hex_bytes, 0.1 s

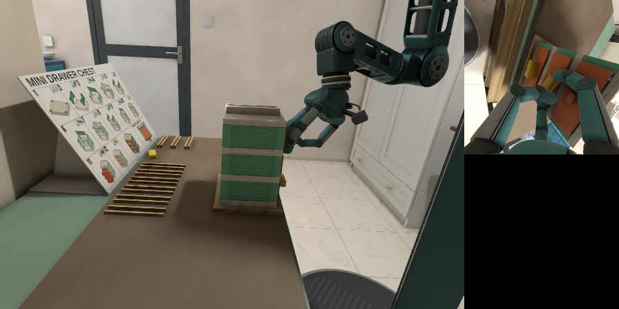R 147 211 570, -55 81 -18, -83 -53 15, 38, tips 0 17 126, 28 16 155, -28 16 155. Base. Camera 345, 2 38 93, 100 -5 0

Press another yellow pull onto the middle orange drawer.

7FD81481C800800800D8C800800800800800800800800800800800800
